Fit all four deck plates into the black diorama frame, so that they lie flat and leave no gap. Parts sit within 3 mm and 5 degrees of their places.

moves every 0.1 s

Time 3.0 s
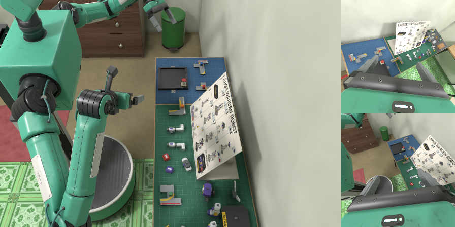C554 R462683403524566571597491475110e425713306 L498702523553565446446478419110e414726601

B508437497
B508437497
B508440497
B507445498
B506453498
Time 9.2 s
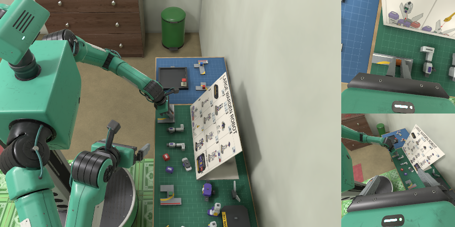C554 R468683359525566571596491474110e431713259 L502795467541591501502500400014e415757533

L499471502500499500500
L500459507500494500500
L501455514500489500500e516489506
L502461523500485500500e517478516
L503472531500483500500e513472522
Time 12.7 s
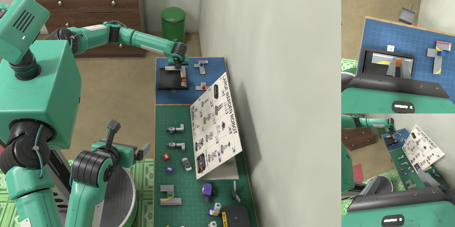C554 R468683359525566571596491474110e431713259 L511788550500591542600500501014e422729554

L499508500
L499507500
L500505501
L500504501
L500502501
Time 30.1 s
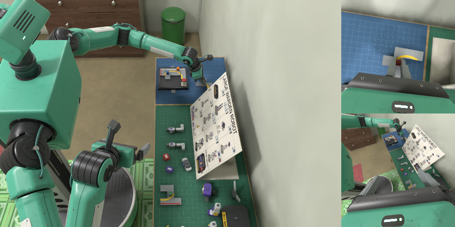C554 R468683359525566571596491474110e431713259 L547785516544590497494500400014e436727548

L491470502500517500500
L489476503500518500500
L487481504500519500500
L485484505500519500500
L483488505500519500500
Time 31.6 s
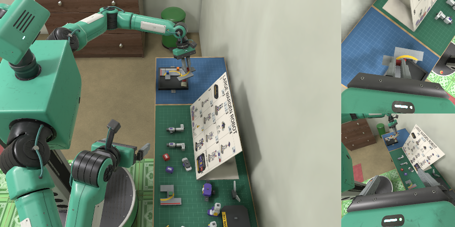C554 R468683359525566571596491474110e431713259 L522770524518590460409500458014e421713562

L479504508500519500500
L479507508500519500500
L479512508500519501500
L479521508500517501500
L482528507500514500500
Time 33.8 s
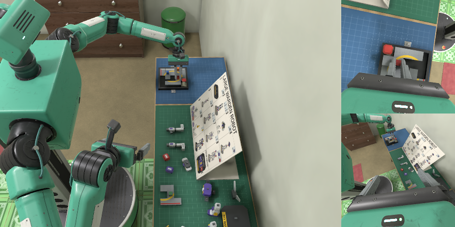C554 R468683359525566571596491474110e431713259 L511788527500590456400500499014e420718560

L500501499
L499501500
L499501500
hold
L499501499
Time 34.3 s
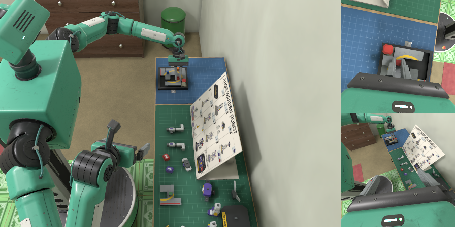C554 R468683359525566571596491474110e431713259 L511789527500590456400500499014e420719560

L499501500
hold
L499500500
L499501499
L499501499
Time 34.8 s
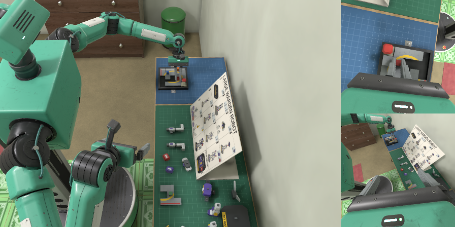C554 R468683359525566571596491474110e431713259 L511790527500590456400500499014e420719559

L499501500
hold
L499500500
L499501499
hold
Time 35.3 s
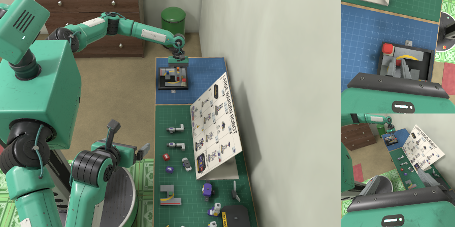C554 R468683359525566571596491474110e431713259 L511791527500590456400500499014e421719559

L499500500
L500501500
L501503499500499500500
L501503499
hold
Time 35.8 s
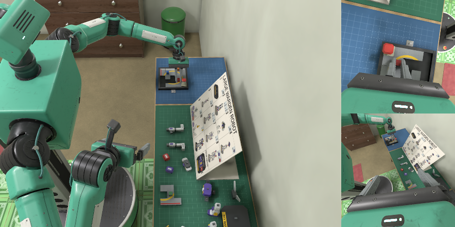C554 R468683359525566571596491474110e431713259 L511792527500590456400499498014e421720559

hold
L499499500500500500500
hold
hold
L499499499500500500526
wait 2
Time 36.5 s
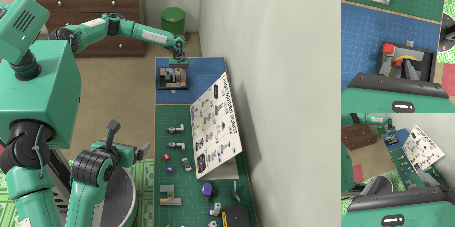C554 R468683359525566571596491474110e431713259 L511793527500590456400499498040e421720558

hold
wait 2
L499485500
L499471498
L498462487500497500500
L496462472500494500500
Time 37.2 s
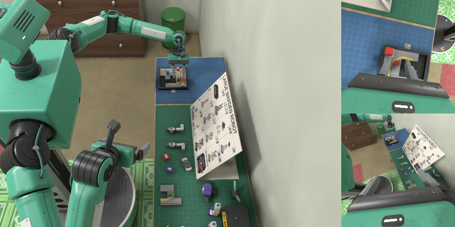C554 R468683359525566571596491474110e431713259 L511783525501590456400499497040e420716561

L495471460500491500500
L494483451500490500500
L494493448500489500500e503501499
L494497446499487500500
L494498447499486500500
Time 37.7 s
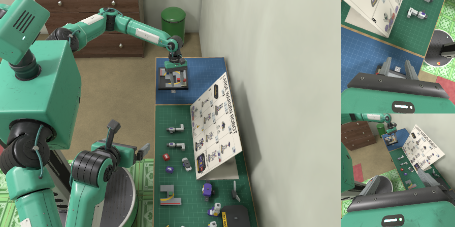C554 R468683359525566571596491474110e431713259 L509774499509590457403499477040e420715561

L494498447500486500500
L494499446500485500500
L494499447500484500500
L494499448500483500500
L494499448500483499500
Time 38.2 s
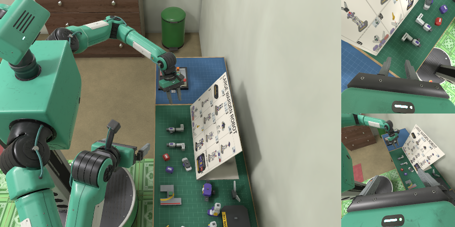C554 R468683359525566571596491474110e431713259 L506774470521590462413499450040e427724555

L494499448500483500500
L494499448499482500500
L494499448500481500500
L493499448500482500500
L494499448500482500500
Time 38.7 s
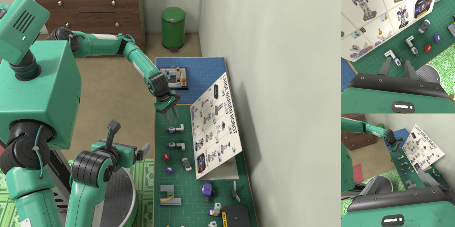C554 R468683359525566571596491474110e431713259 L503774441533590471435500424040e440739537

L494499449500482500500
L493499448500483500500
L493499449500483500500
L493499450500483500500
L492499449500484500500e526502445
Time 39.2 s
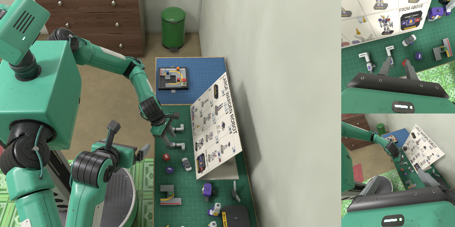C554 R468683358525566571596491474110e431713259 L500774413540590484463500407040e452752506

L492499449500485500500e535485451
L493499449500486500500e537477451
L493500449499486500500e534475449
L492500449499487500500e530472447
L492501449500489501500e526470445
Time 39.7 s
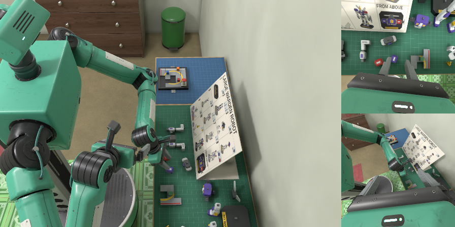C554 R468683358525566571596491474110e431712259 L497774385543590495489500401040e470741478

L492503450500490501500e521468445
L492508451499491500500e515468446
L493513455499494500500e509472451
L495514472500497500500e502485468
L497511489
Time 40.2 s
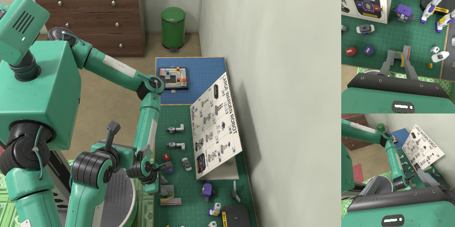C554 R468683358525566571596491474110e431712259 L494780360543590502503501400040e477727452

L498506499
hold
hold
hold
L505509500499500500500
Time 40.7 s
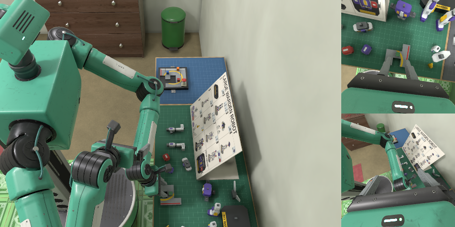C554 R468683358525566571596491474110e431712259 L494782360543590502503500400040e477727452

L510519501
L512525502
L512524502
L508517501
L504509501
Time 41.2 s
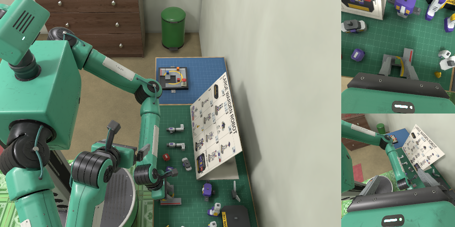C554 R468683358525566571596491474110e431712259 L500793360543590501503500400040e475731452

L501503501
hold
hold
L499499501500500500460
hold
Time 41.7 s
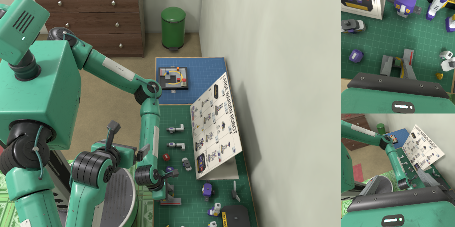C554 R468683358525566571596491474110e431712259 L500794360543590501503500400021e474731452

hold
hold
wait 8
L499485502
L499472504499501500500
L499465516500503500500
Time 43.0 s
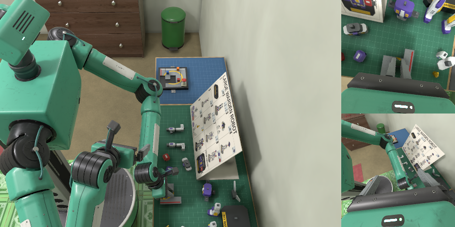C554 R468683358525566571596491474110e431712259 L500789361543590500502499400014e476729453

L499467530500506500500
L500476543500508500500
L500487550500510501500
L500494552500512500500
L499498552500513500500
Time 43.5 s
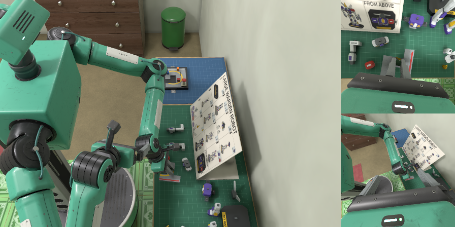C554 R468683359525566571596491474110e431712259 L500778383542590493485499401014e480723479

L498500552501513500500
L499500552501514500500e492485560
L499500552500515500500e488482561
L498500552500516500500
L498499552500517500500
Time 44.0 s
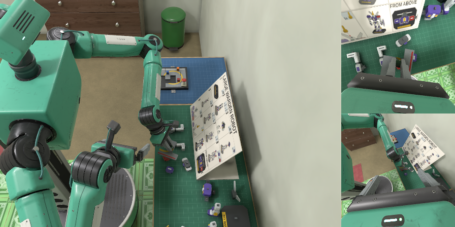C554 R468683358525566571596491474110e431713259 L500778411539590482459500409014e474716513

L498499552500517500500
L499499552500517500500e472476554
L499500552500517500500
L498500552500517500500
L498500552500518500500
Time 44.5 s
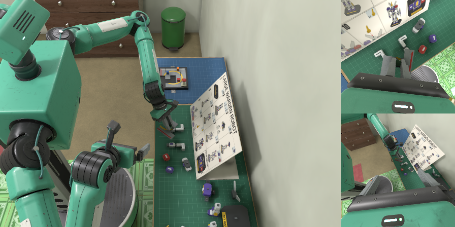C554 R468683359525566571596491474110e431713259 L499778439531590470432499427014e457704542

L498499551500518500500e466475535
L498500552501518500500
L498500552501518500500
L498500552500517500500
L498499552500517500500
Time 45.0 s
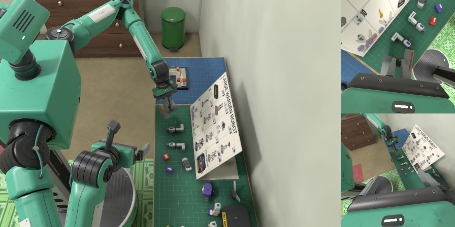C554 R468683359525566571596491474110e430713259 L498779467520590462412499453014e438693558

L497499552500517500500
L497500552500516500500
L498500552501515500500
L498500552501514500500e481494508
L497500552500513499500
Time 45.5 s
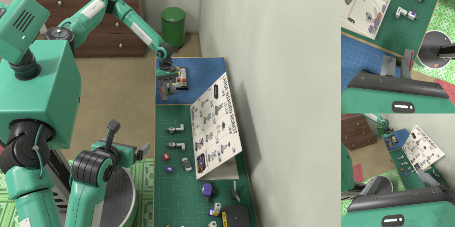C554 R468683359525566571596491474110e431713259 L497779496508590458402499480014e422690566

L498501552500512499500
L498503552501511500500
L498507551501509500500
L499511547500507500500
L499511530
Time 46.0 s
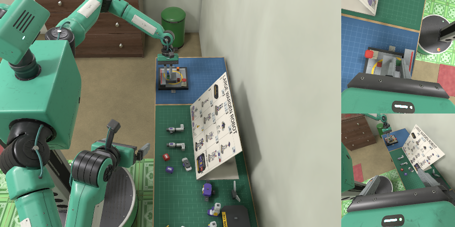C554 R468683359525566571596491474110e431713259 L497782524501590456400500498014e416690568

L499510513
L499505503
L499501500
hold
hold
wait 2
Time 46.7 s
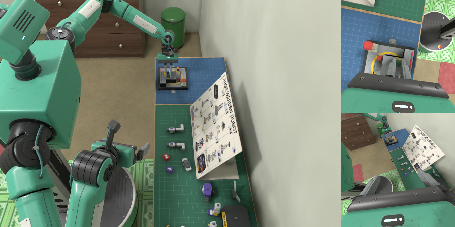C554 R468683359525566571596491474110e431713259 L497785528500590456400500499014e416691568

L499499498
L500499497
hold
L499498499
hold
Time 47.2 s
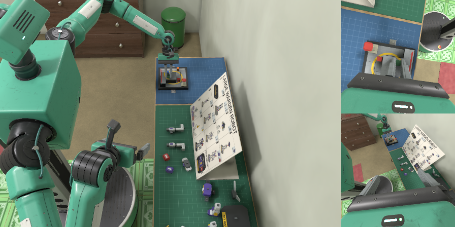C554 R468683359525566571596491474110e431713259 L497785527500590456400500499014e416691567

hold
L497504499
L496509499501500500500
L497510499
L498508500
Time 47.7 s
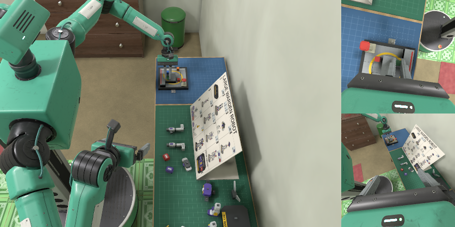C554 R468683359525566571596491474110e431713259 L496788527500590457400500499014e417692567

L499504500
L499501500
hold
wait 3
L500500500
L500501500
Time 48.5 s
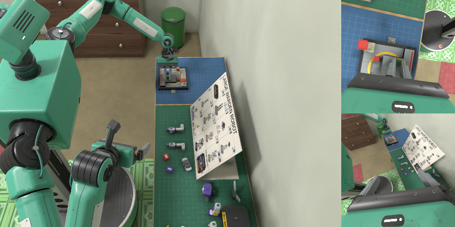C554 R468683359525566571596491474110e431713259 L496790527500590457400500498014e417693567

L499501499
L499501499e504497499
hold
L499500500
L499501500
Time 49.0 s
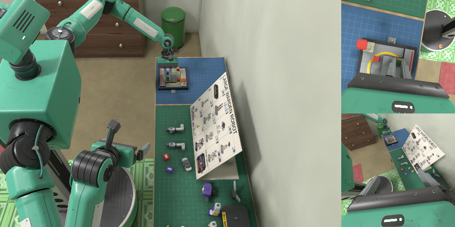C554 R468683359525566571596491474110e431713259 L496791527500590457400500498014e418692567

hold
L499501499
L499502499
L500503499
hold
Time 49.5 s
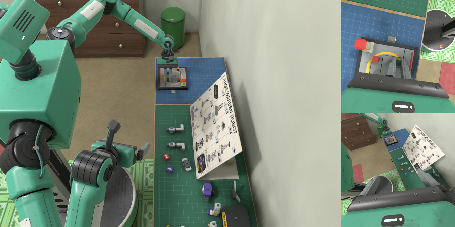C554 R468683359525566571596491474110e431713259 L496792527500590457400500499014e419693567

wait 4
L498500501
hold
hold
hold
L499500499500500500526
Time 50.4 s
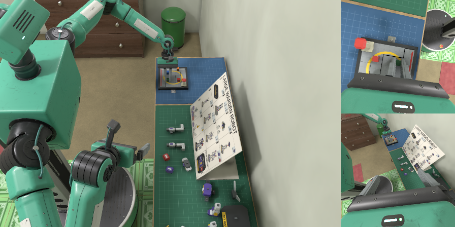C554 R468683359525566571596491474110e431713259 L496792527500590457400500498014e419693567

hold
hold
hold
L499498500
L499495500
L499489500
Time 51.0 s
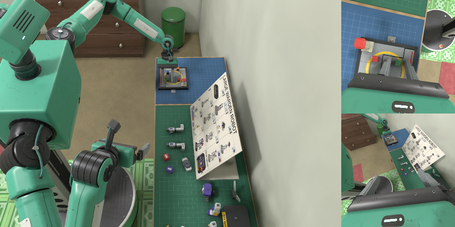C554 R468683359525566571596491474110e431713259 L496792527500590457400499498040e419692567

L499476499
L498463498500499499540
L492458496500500500540
L487457494500500500540
L482459491499500500540
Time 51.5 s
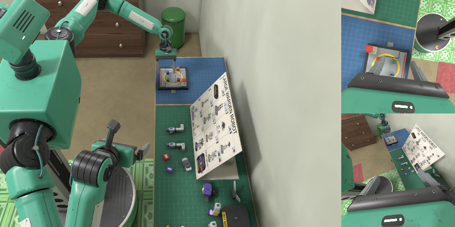C554 R468683359525566571596491474110e431713259 L493774525501590457400500498081e409687569

L479463489499500500529
L480471489
L485478491
L491488495
hold
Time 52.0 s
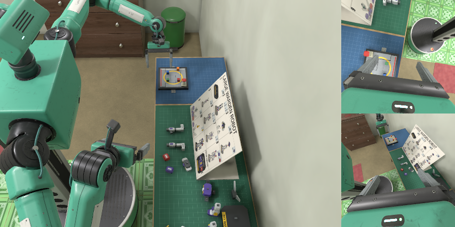C554 R468683359525566571596491474110e431713259 L485760521501590457400500498110e399685571

hold
hold
hold
hold
hold
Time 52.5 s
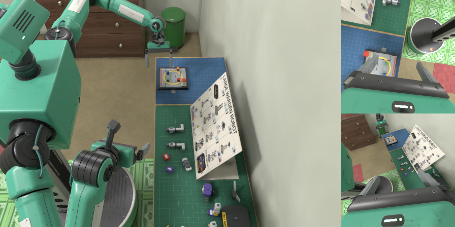C554 R468683359525566571596491474110e431713259 L485760521501590456400500498110e399685571

hold
hold
hold
hold
hold
